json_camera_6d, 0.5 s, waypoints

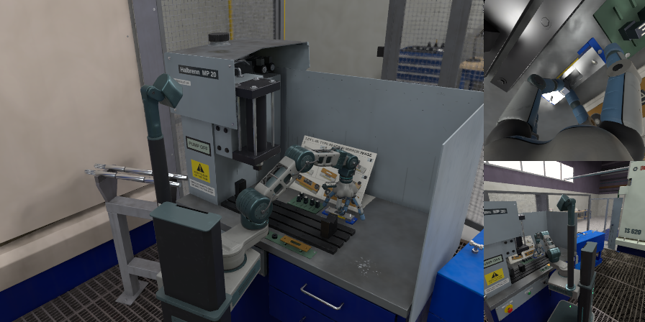R 481 236 1852, 3 91 41, 66 -33 68, 9, tips 0 -14 157, 98 0 155, 0 14 157, -98 0 155. Base. Camera 1034, -4 -91 -42
{"arm": {"position": [0.481, 0.236, 1.852], "rotation": [-0.753, -0.250, 0.608, 0.657, -0.330, 0.678], "gripper": 0.009, "thumb": [0.000, -0.014, 0.157], "index": [0.098, 0.000, 0.155], "middle": [0.000, 0.014, 0.157], "ring": [-0.098, 0.000, 0.155]}, "base": [0.000, 0.000, 0.000]}

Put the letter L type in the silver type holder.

{"arm": {"position": [0.481, 0.235, 1.851], "rotation": [-0.747, -0.253, 0.614, 0.664, -0.328, 0.672], "gripper": 0.015, "thumb": [0.000, -0.018, 0.157], "index": [0.099, 0.000, 0.155], "middle": [0.000, 0.018, 0.157], "ring": [-0.098, 0.000, 0.155]}, "base": [0.000, 0.000, 0.001]}
